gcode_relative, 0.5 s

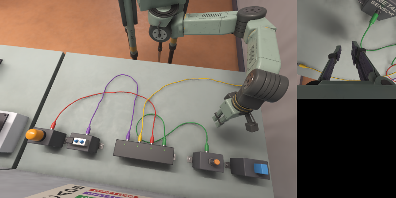R 722 107 106, 9 0 -100, 3 -100 0, 30. Base. Camera 793 -204 677, -37 8 -93, 24 97 -1

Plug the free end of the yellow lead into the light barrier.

G91 G1 X-57.0 Y78.5 Z-0.1 A-0.2 B-0.1 C20.8 S29.9
